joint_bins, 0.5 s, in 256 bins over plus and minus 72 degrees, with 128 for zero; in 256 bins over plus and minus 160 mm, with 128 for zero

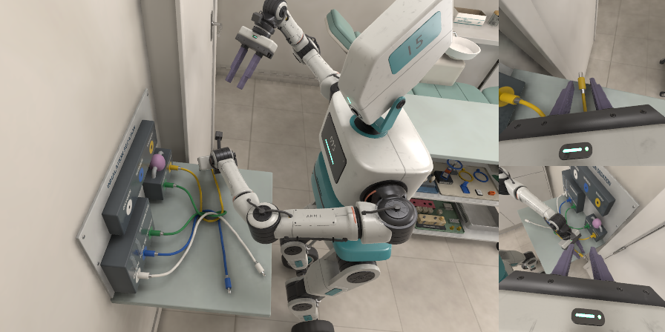R joints 77 77 -31 115 -68 93 -2, 414 -288 373, 45 46 -77, 72 -69 1, 40. L joints 73 -5 -94 66 -101 43 -5, 488 -235 18, 14 -59 -79, -97 -24 0, 40. Torso joints 360. Base. Camera 481 648 996, -11 -66 -74, -99 6 10

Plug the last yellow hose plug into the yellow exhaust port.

128 128 128 128 128 128 128 80 128 129 128 129 128 127 128 1 128 128 128 128
